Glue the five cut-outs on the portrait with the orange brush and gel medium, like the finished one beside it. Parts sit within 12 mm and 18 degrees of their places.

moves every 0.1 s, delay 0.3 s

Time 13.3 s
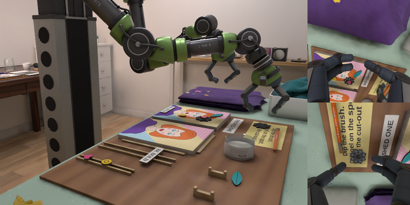C515 R594563469500600500408500540054t500464634i512535635m488535635e491509478 L571549519500600500594500467022t500520629i512481630m488481630e492533569

hold
hold
R499504501
R500510503499501499500
R501518505
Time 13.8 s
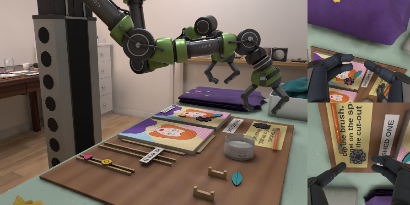C515 R594563469500600500408499540054t500464634i512535635m488535635e491509478 L571549519500600500594500467022t500520629i512481630m488481630e491533569

R502523506
R502523504
R501520502
R500516501
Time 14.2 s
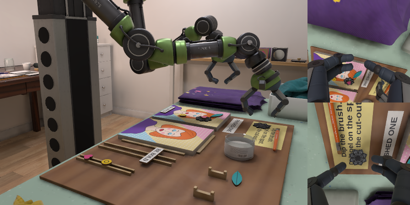C515 R594568470500600500409500540054t500464634i512535635m488535635e492508479 L571549519500600500594500467022t500520629i512481630m488481630e491533569

R499512500
hold
hold
hold
